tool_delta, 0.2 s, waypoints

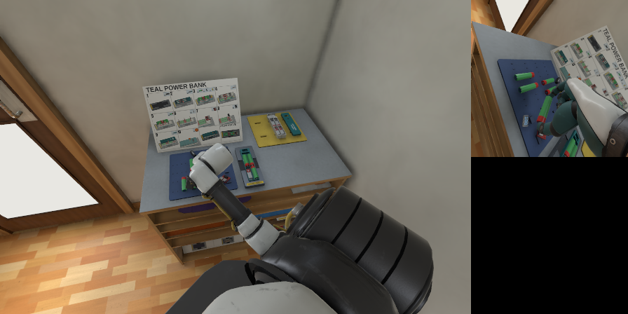R -107 618 463, 15 98 15, -72 0 69, 40, tips 15 9 125, 15 84 126, 6 44 65, -9 41 58, -21 40 52. Base. Head -46 48. Camera 1523, 0 75 67, 100 0 0

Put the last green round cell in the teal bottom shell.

R490469502486501436486t501514499i501487499m500500499r499501499l500501499 B500500500
